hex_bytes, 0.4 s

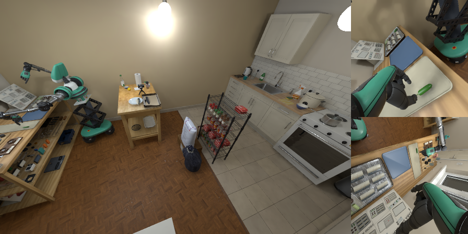R -2065 738 1604, -72 69 9, 31 44 -84, 72, tips 15 -12 123, 15 105 124, 6 43 74, -10 40 66, -21 40 59. L -1878 1072 1076, -9 99 -7, 32 -3 -95, 18, tips 15 -23 125, 15 -70 126, 6 -43 74, -10 -40 66, -22 -40 59. Base. Camera 1978, 3 63 77, 100 -5 0

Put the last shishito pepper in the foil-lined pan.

8008008008008008004148008008008008008008008008008008008008008008008827FB92B800800800CED800800800800800800800800800800800800800800800800800800
